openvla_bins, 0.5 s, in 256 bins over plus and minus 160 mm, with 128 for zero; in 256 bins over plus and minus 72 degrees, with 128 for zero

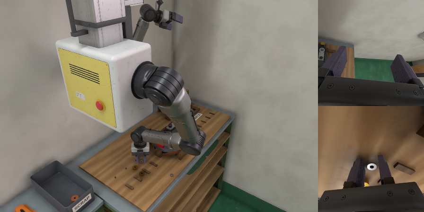R -100 298 1349, 1 86 51, 100 -2 1, 30. L 88 -460 1332, 84 13 53, 54 -8 -84, 94. Base. Camera 972, -1 -86 -51

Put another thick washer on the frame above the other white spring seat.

129 130 129 128 127 128 32 128 128 128 128 128 128 255 128 128 128
